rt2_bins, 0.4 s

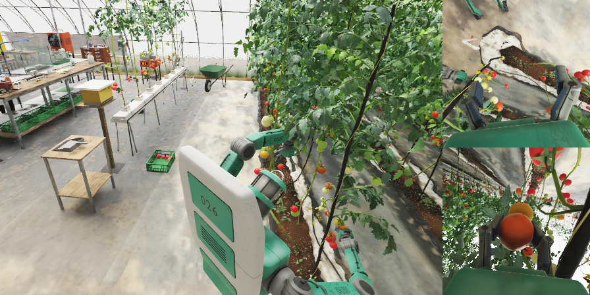R 784 -97 834, 78 57 -25, -59 81 1, 48. L 585 252 1175, 0 0 -100, 0 100 0, 116. Base. Camera -558 -581 2020, 54 70 -47, 79 -61 2

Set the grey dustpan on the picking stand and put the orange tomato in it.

0 131 123 127 112 117 133 156 128 128 128 128 128 128 0 128 128 128
